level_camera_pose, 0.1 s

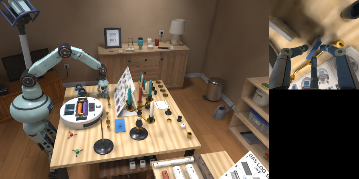R -274 1033 1572, -1 100 0, 91 1 42, 39, tips 0 -27 146, 23 14 147, -24 14 146. Base. Camera 1080, 1 53 85, 100 -2 0
R431758643499600500591501542039t500500500i500500500m500500500 B500500500

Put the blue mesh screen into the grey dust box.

R431758643499600500591501542027t500506502i496497501m505497501
